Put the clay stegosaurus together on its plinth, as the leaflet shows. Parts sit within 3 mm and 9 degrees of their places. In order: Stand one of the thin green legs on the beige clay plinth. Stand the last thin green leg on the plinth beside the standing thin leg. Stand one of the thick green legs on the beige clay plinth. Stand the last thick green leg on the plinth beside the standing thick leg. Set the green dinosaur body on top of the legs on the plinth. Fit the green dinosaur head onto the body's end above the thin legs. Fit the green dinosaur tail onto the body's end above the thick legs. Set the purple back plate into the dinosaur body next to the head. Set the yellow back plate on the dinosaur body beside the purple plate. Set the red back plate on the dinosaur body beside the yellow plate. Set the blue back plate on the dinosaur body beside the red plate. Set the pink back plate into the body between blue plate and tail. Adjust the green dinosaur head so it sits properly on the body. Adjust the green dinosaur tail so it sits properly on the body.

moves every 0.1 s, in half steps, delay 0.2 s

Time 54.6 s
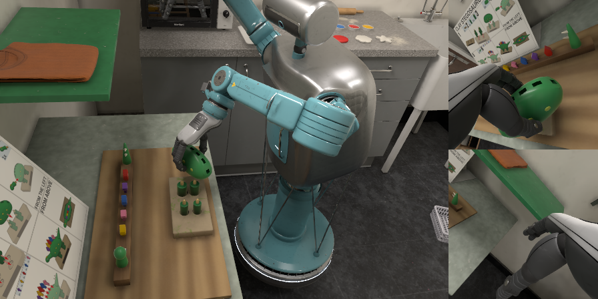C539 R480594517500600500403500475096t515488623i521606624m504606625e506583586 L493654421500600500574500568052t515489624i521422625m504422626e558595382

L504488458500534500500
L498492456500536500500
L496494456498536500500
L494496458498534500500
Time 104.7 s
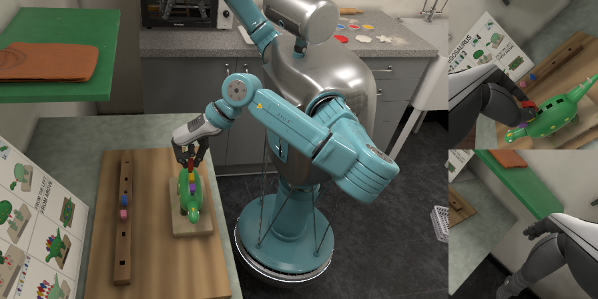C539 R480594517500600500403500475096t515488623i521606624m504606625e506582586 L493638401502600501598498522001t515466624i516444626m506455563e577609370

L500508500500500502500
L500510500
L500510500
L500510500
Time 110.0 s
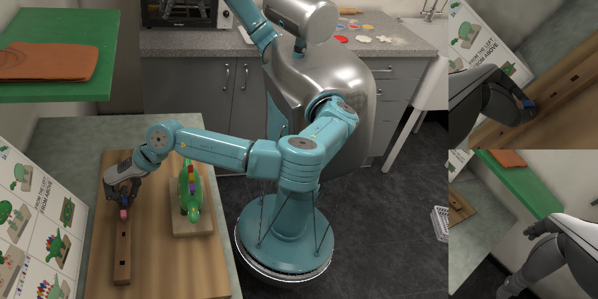C539 R480594517500600500403500475096t515488623i521606624m504606625e506582586 L454666396500600500598501522003t515467624i516442626m506457574e548614379

Lt501494498i501508497m500500498
Lt501489496i502512495m500500497
Lt501487495i502512495m500500497
L500490500t501486496i502512496m500500497
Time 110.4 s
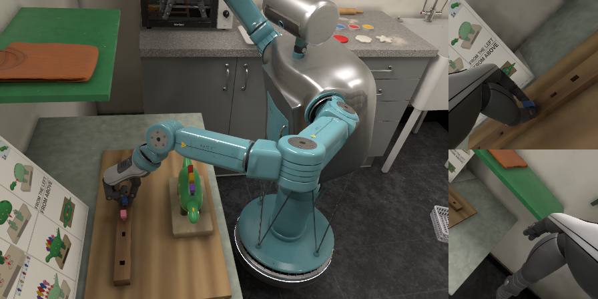C539 R480594517500600500403500475096t515488623i521606624m504606625e506582586 L454666396499600500598501522001t515467625i516443626m506457574e548614379

L500476500t501487496m500500497e500484504
L510456502m500500497
L530440507i502513495m500500497
L552430512500500498500
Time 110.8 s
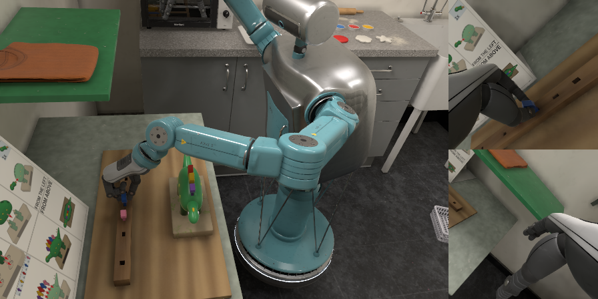C539 R480594517500600500403500475096t515488623i521606624m504606625e506582586 L454663396500600500598501522000t515465624i516443626m506456569e548613380

L569430517502500496500m500500497
L577434519502500494500
L579436519m500500497e552474488
L581436521502500494500
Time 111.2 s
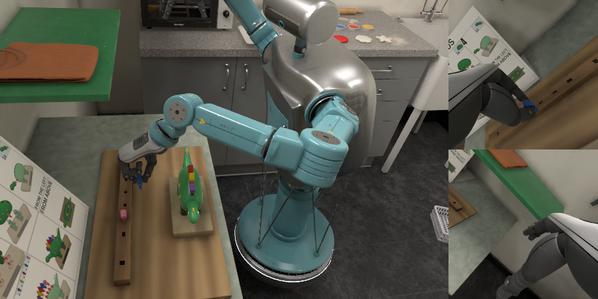C539 R480594517500600500403500475096t515488623i521606624m504606625e506582586 L466648399501600500598499522000t515465624i516444625m507456566e555608377

L583438523502500492500
L579454523502500492500m500499499
L571480523502500492500
L553506520502500492500
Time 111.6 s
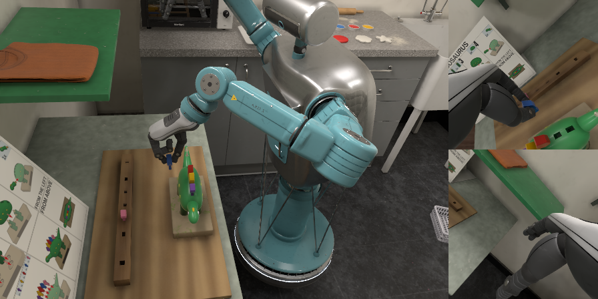C539 R480594517500600500403500475096t515488623i521606624m504606625e506583586 L481637402504600501598496522000t515465624i516444625m507456564e566604374

L526524511502500494500
L506526504
L500516500
hold
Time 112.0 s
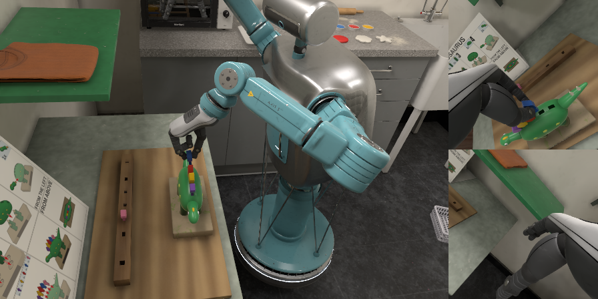C539 R480594517500600500403500475096t515488623i521606624m504606625e506583586 L492636406508600502597492522001t515465624i516444625m507455563e572605373

hold
L498500500
hold
L500502500500500502500
L502502500500500504500
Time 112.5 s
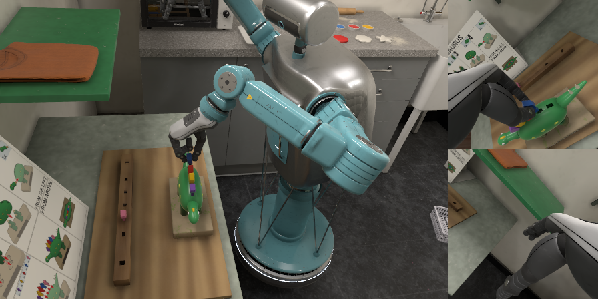C539 R480594517500600500403500475096t515488623i521606624m504606625e506583586 L492638406509600502597491522001t515465624i516444625m507455563e572606372

L502502500500500504500
L500500500500502504500
L500500500500502504500
L502502500500500504500
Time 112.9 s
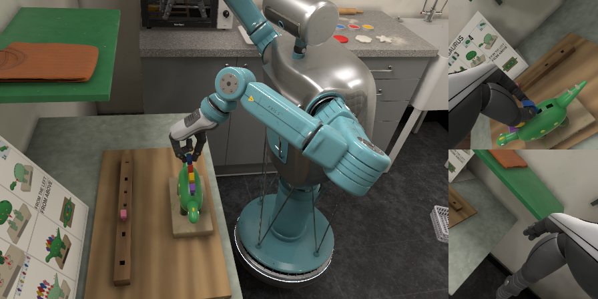C539 R480594517500600500403500475096t515488623i521606624m504606625e506583586 L492639406507600502597493522001t515465624i516444625m507455563e572607372

L502502500500500504500
L500504500500500504500
L500504500e508496500
L500508500
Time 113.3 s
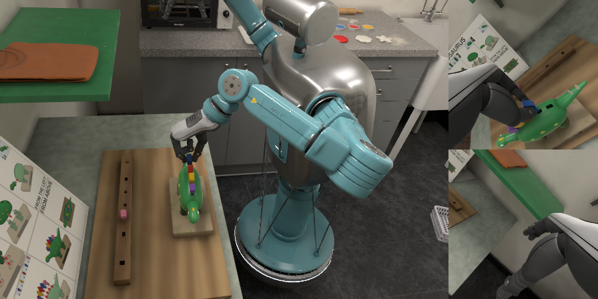C539 R480594517500600500403500475096t515488623i521606624m504606625e506583586 L492639406504600502598496521001t515465624i516444625m507455563e574608371

L500508500
L500512500
L500512500
L500512500
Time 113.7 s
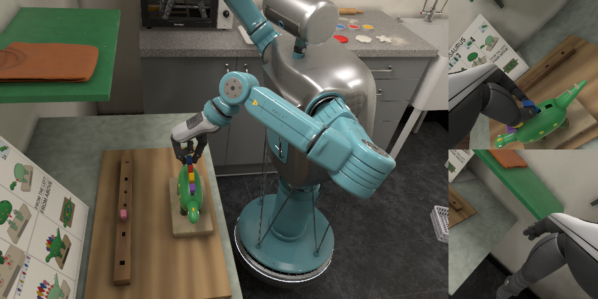C539 R480594517500600500403500475096t515488623i521606624m504606625e506583586 L492640406503600502598497521001t515465624i516444625m507455563e575607371

L500510500
L500510500
L500510500
hold
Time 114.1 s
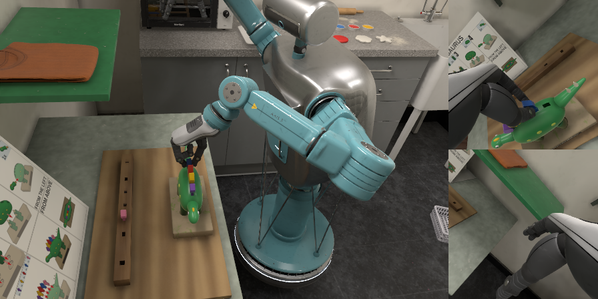C539 R480594517500600500403500475096t515488623i521606624m504606625e506583586 L492643406503600502598497521001t515465624i516444625m507455563e575608371

hold
hold
Lt501494498i501507498
Lt500501500i500501500
Li500499500
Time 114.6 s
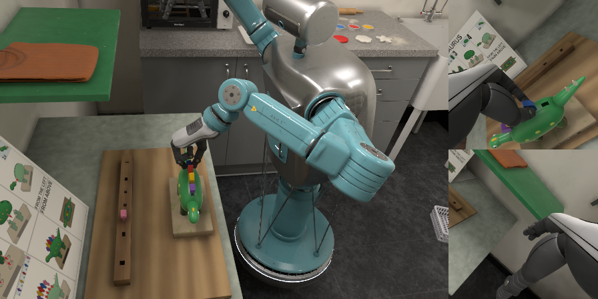C539 R480594517500600500403500475096t515488623i521606624m504606625e506583586 L492644406503600502598497521001t515465624i516444625m507455563e575609371

Lt500501500i500498500
Lt500501500i500498500
Lt500502500i499497500
Lt500508500i499491500m500500502
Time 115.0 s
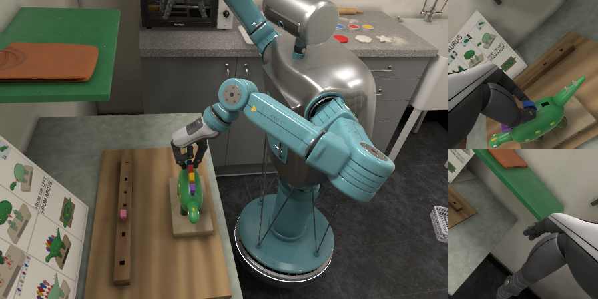C539 R480594517500600500403500475096t515488623i521606624m504606625e506583586 L492644406503600502598497521003t515467624i516442626m507455563e575609371

Lt500508500i499490500m500501507
Lm500500505
Lm500500503
Lm500502504
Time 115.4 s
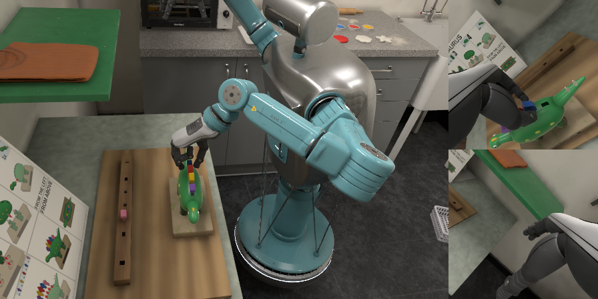C539 R480594517500600500403500475096t515488623i521606624m504606625e506583586 L492644406503600502598497521013t515473624i515434626m507456566e575609371

Lm499501505
L500492498m499500505
L500476498m500500502
L492454494m500499501
